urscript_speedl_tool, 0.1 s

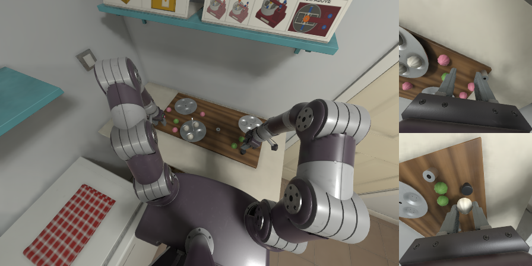R 253 658 346, -23 96 14, -46 1 -89, 33. L -239 657 495, 6 98 17, -99 3 16, 43. Base. Head 18 57. Camera 766, 0 84 54, 100 0 0

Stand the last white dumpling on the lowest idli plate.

speedl(in_tool([-0.226, 0.010, 0.060, 0.00, 0.00, 0.00]), a=5) # right
rq_move(168) # right
speedl(in_tool([-0.011, 0.089, 0.033, 0.18, -0.21, 0.62]), a=5) # left
rq_move(139) # left
set_base([0.000, 0.000, 0.00])
set_head([0.00, 0.00])
